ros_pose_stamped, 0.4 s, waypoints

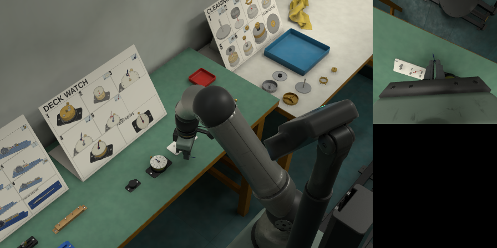R 462 -59 907, 0 0 -100, -47 88 0, 5. Camera -234 702 2218, 45 -49 -74, -74 -67 0
pose: {position: {x: 0.4618, y: -0.0594, z: 0.9072}, orientation: {x: -0.241, y: 0.970, z: -0.001, w: 0.002}}
gripper: {position: 0.0050}

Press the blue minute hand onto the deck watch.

pose: {position: {x: 0.4694, y: -0.0490, z: 0.9234}, orientation: {x: -0.595, y: 0.804, z: 0.003, w: 0.001}}
gripper: {position: 0.0010}
